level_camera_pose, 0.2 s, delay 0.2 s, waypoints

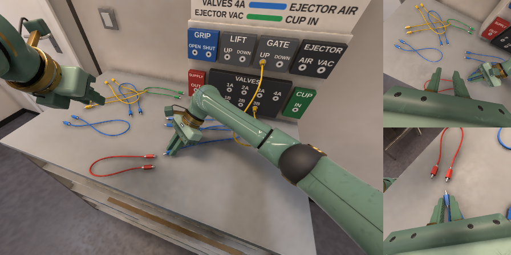R -69 450 326, -53 80 -29, -49 0 87, 14. L -240 231 317, 6 81 58, 100 0 -10, 28. Base. Head 0 46. Camera 1286, 0 72 69, 100 0 0
R483612332447580471451500587014 L440558329506581558600500490028 B500500500 E500500

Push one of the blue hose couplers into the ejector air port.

R483608332447580471452500588000 L440558329505582558600500491028 E500495
